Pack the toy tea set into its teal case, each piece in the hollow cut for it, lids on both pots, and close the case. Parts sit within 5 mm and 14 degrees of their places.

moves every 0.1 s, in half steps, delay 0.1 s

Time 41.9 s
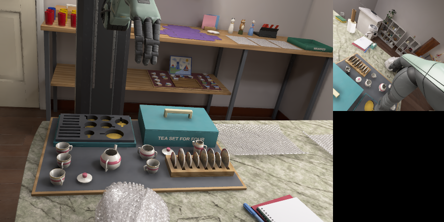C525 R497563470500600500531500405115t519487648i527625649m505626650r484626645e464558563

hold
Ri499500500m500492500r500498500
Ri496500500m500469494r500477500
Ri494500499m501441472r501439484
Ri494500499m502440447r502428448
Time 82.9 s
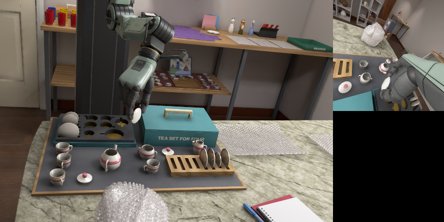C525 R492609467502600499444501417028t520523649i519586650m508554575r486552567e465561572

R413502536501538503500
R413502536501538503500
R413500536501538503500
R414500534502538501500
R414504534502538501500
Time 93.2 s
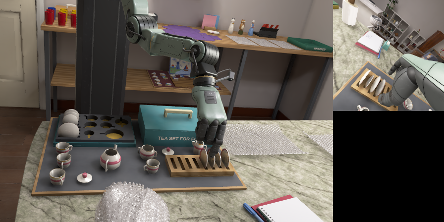C525 R551618446500600501520501402047t519511649i519601650m508553590r487549580e490563544

hold
R500506500
R500514500
R500524500
R500532500
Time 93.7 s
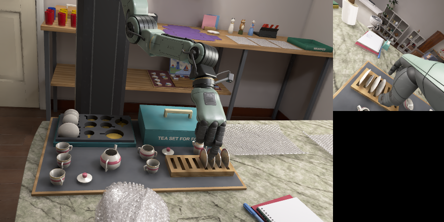C525 R551621446500600500520500402047t519511649i519601650m508553590r487549580e490564544

R499538502
R499536502
R500526500
R500516500
R500508500
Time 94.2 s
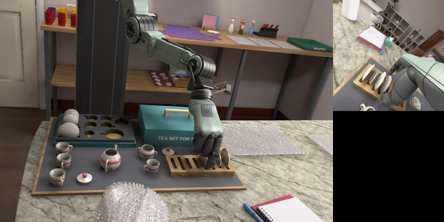C525 R551629446500600500520500402047t519511649i519601650m508553590r487549580e490563544

hold
hold
Rt500502500i500498500
Rt500505500i500495500
hold
Rt500505500i500495500
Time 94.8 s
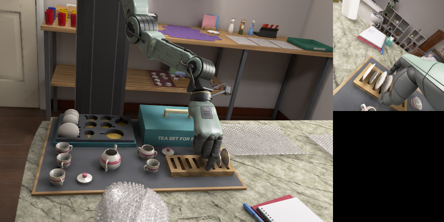C525 R551630446500600500520500402042t519514649i519597650m508553590r487549580e490563544

Rt500504500i500495500
Rt500504500i500495500
Rt500501500i500498500
Rt501505499i501495499m500500498r500500498
Rt501509499i501491499m500499496r500500496
Rt500510499i501491499
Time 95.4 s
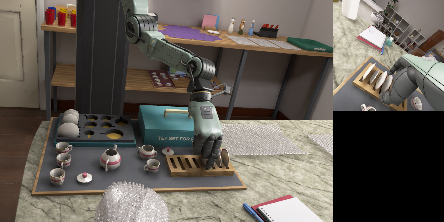C525 R551630446500600500520500402038t519516649i519593650m508553589r487549579e490563544

R500498500t500511499i501490499m500500496r500500496
R498490499m500500496r500500497
R497480501t501511499m500500496r500500497
R492464502500502500500m500500496r500501497
R482450503500508500500
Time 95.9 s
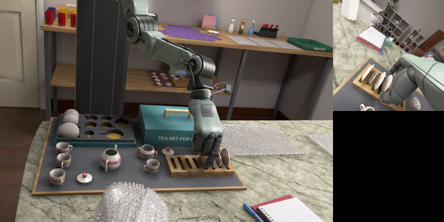C525 R551627446500600500520500402036t519517648i519593650m508552582r487549573e489564544

R462440506500516500500m500500496r500501497
R442440509500524500500
R427448511500532500500m500501497r500501497
R417460513502536501500
R413478515502538501500
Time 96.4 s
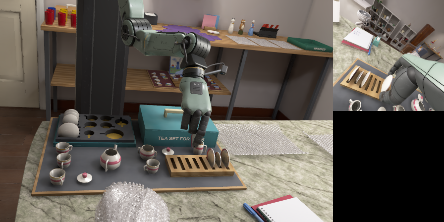C525 R536612448501600499499499400036t520517648i519593650m508553577r486551569e483569550

R413492515502538501500m500501499r500501499
R413498515502538501500
R414500513501538503500
R411502514501538503500
R411500514502538501500
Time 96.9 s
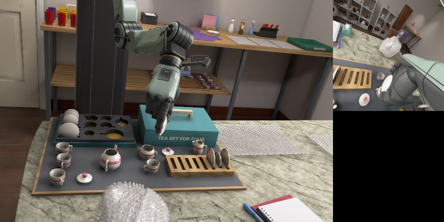C525 R512609453501600499463500407037t520517648i519593650m508554576r486552567e476574555

R413502515502538501500
R414500513501538503500
R411502514501538503500
R411502514502538501500
R414500513502538501500
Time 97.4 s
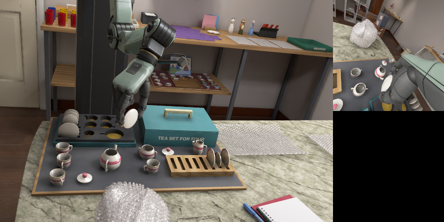C525 R490609456501600500435500424037t520517648i519593650m508554576r486552567e471576558

R414500513501538503500
R413502515501538503500
R413502515501536503500
R413506515502536501500
R414512513500536500500
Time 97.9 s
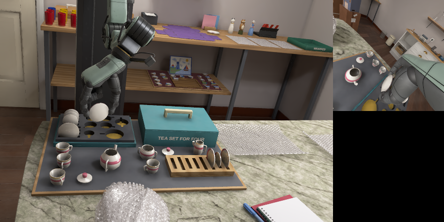C525 R464610461501600500411501454037t520517648i519593650m508554576r486552567e464577558

R424526512499534502500
R437540510501528503500
R457548508502518501500
R476548505502510501500
R492538502499506502500
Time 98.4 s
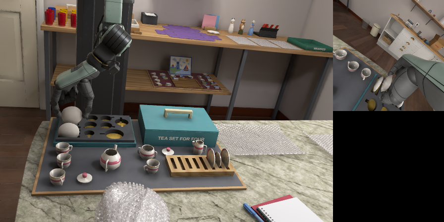C525 R447618464501600500403501478037t520517648i519593650m508554576r486552567e461577558

R497524501499502502500
R500510500
hold
R500500500
hold
hold
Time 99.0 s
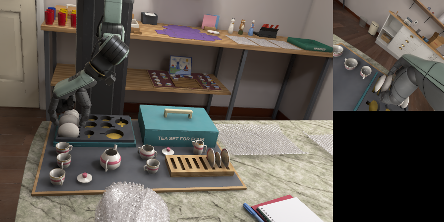C525 R446624464500600500402500480037t520517648i519593650m508554576r486552567e461577558

R501504503498498499500
R501508503496498500500
R499512502
R499514502
R499518502
